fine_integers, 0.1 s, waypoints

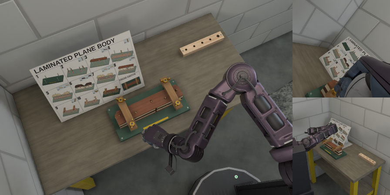R 481 -364 222, 27 -15 -95, 66 -69 30, 0, tips 18 37 68, 14 40 105, 5 36 63, -9 34 55, -19 33 51. Base. Camera 530 -174 1177, -8 -34 -94, -98 19 1
48144,-36400,22153,26646,10975,2780,0,1780,3704,6774,1443,4016,10460,497,3641,6251,-853,3378,5528,-1874,3283,5058,0,0,0

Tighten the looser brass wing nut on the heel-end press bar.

47980,-35897,22475,26697,10955,2668,38,1781,3613,6798,1449,3904,10430,495,3645,6248,-851,3379,5518,-1861,3245,5147,20,-10,0
